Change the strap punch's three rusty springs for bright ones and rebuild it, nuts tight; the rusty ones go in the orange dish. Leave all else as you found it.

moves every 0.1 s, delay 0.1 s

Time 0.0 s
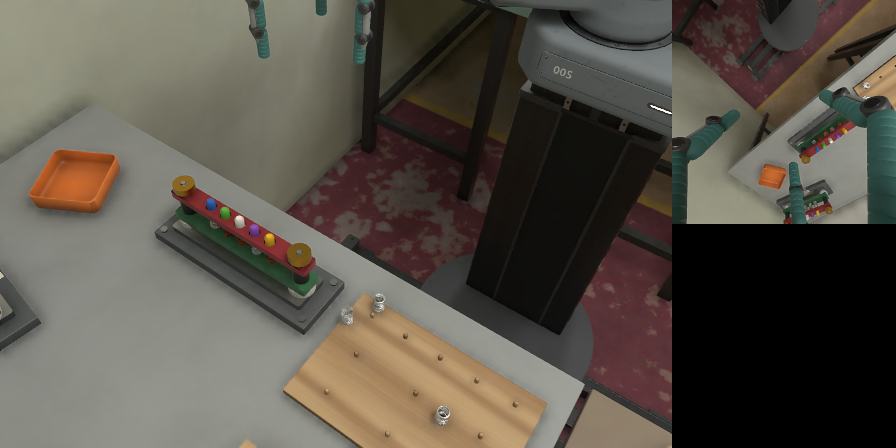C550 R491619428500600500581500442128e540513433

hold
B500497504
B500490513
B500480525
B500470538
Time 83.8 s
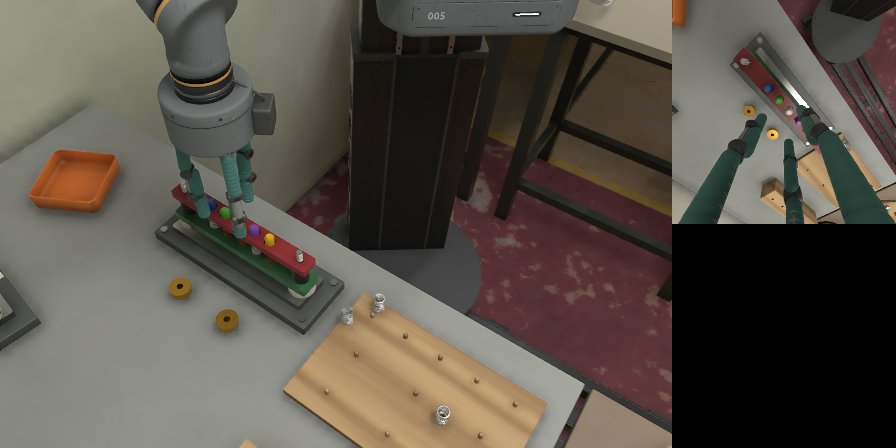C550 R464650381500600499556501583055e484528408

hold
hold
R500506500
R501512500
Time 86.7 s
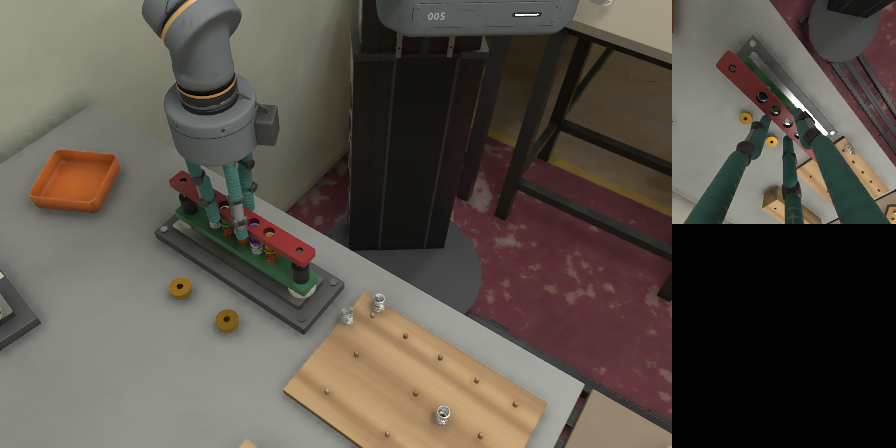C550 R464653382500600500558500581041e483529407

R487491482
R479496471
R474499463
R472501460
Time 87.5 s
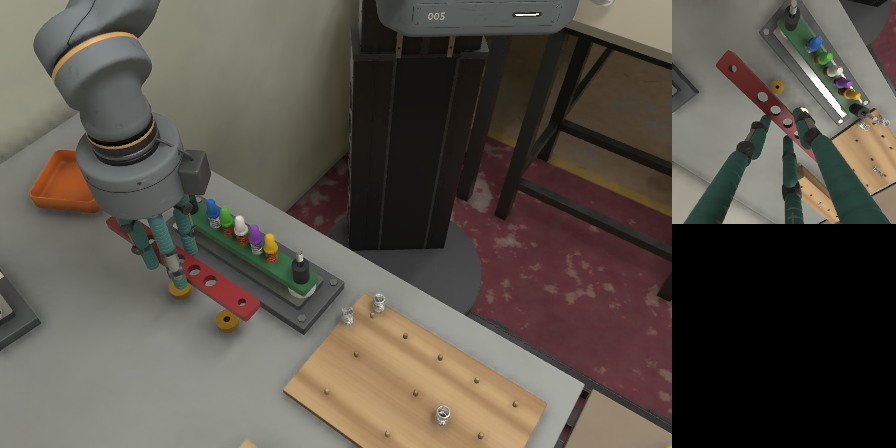C550 R448651360501600502558498581041e476544395

R487542483
R491544489
R495538494
R498531497
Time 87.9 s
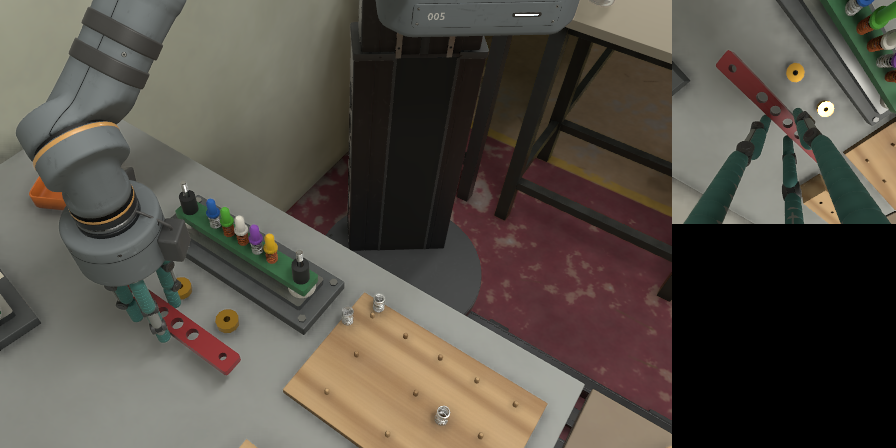C550 R442666350501600502558498581041e471562388

R499520499
R500513500
R500507500
R500504500500500500514
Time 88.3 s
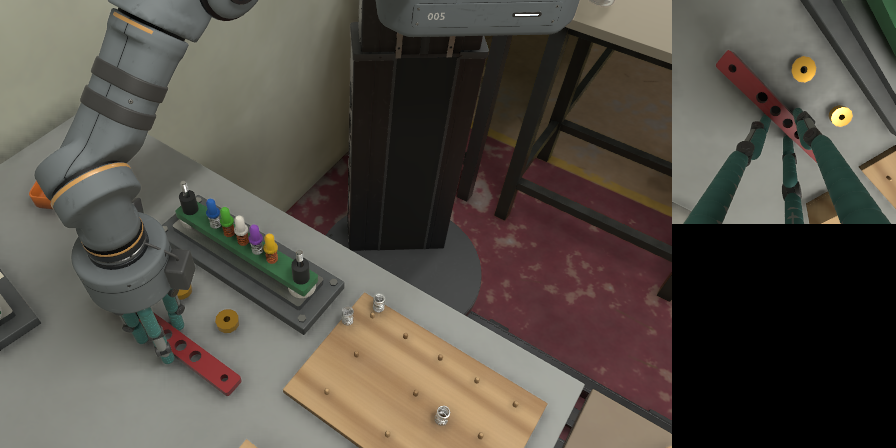C550 R441679349500600501559499581041e470569386

hold
hold
hold
hold
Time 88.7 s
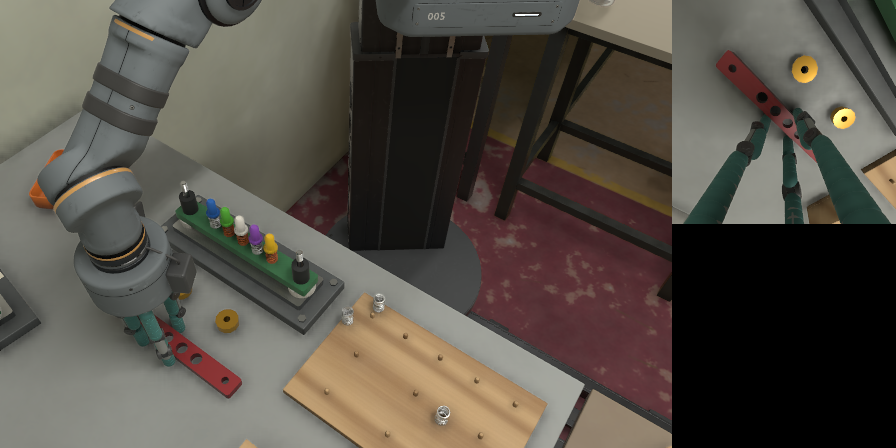C550 R441680349500600500559500581041e470570386

hold
hold
hold
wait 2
R500493500
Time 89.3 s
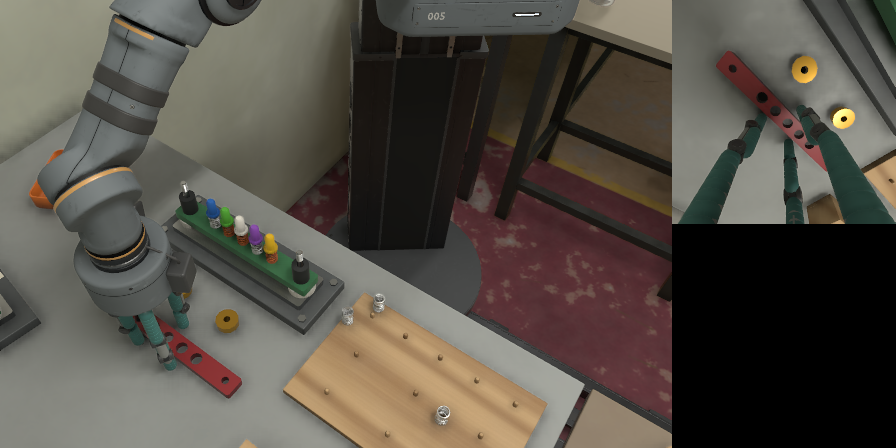C550 R441680349500600500559499581055e470570386

R500484500
R501472500
R503463502500500500462
R506456504
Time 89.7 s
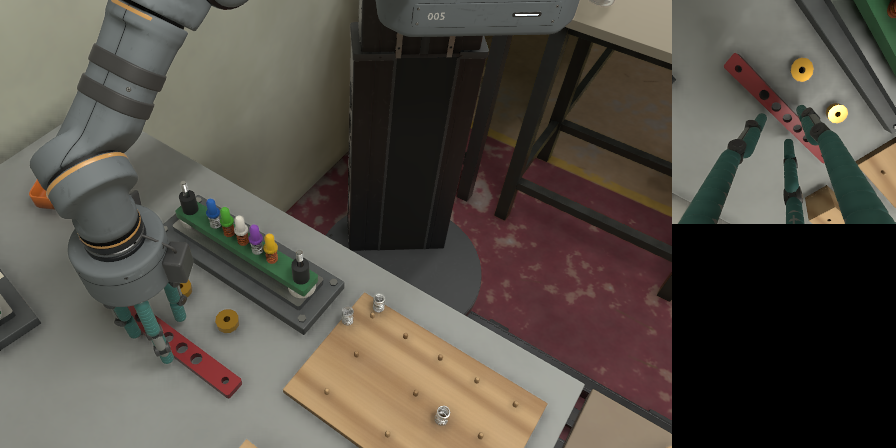C550 R441675349500600500559500581055e470565387

R511454508
R518462514
R525471519
R532483523
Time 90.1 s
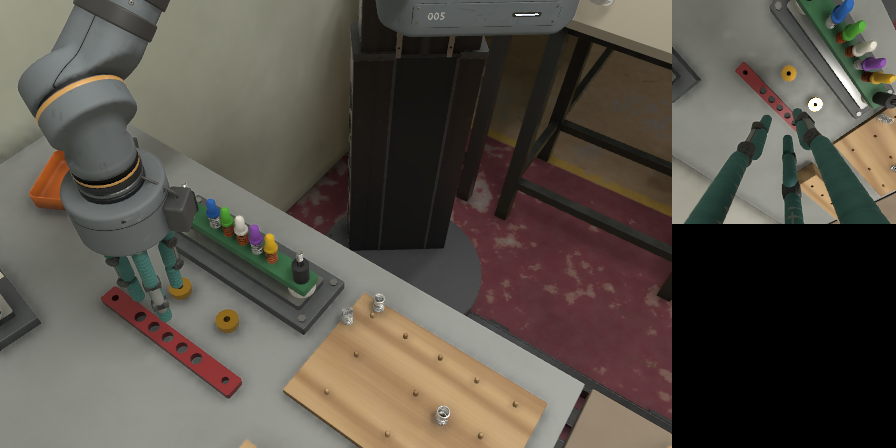C550 R445655353499600500558501581035e475548392

R538492527
R541497530
R540499531e518477516
R537500528
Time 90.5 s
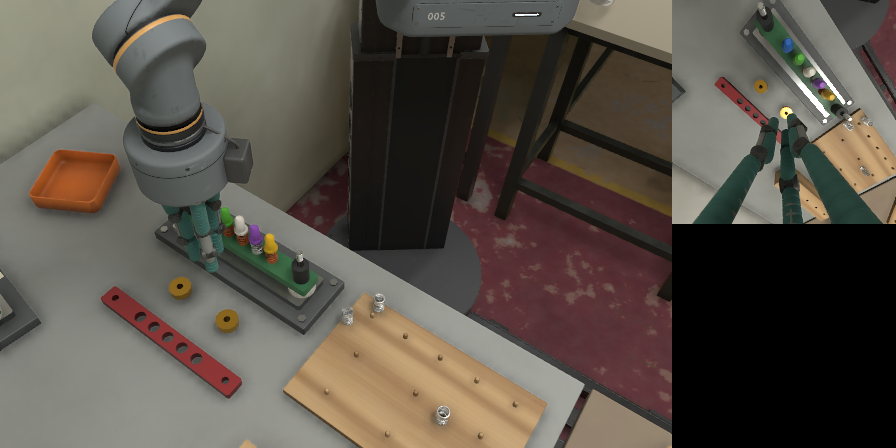C550 R461649364499600499558501581017e484533399

R532502525
R524505517
R514507510
R505505504
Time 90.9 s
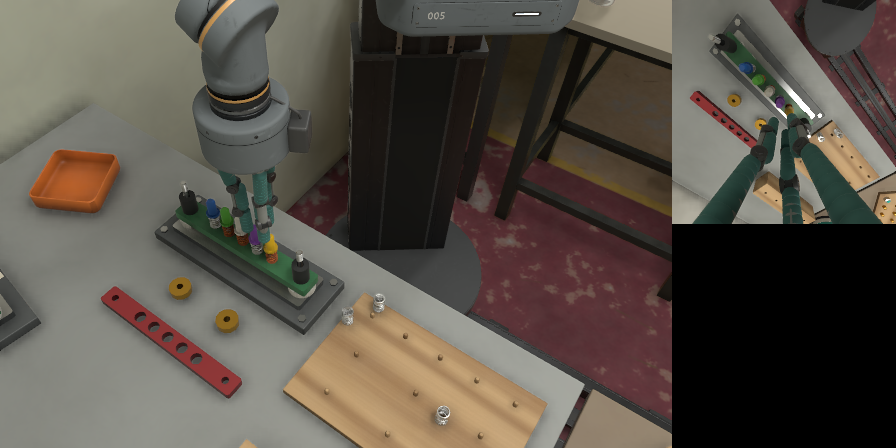C550 R475650374499600499558501581017e491527404

hold
hold
hold
R500506500
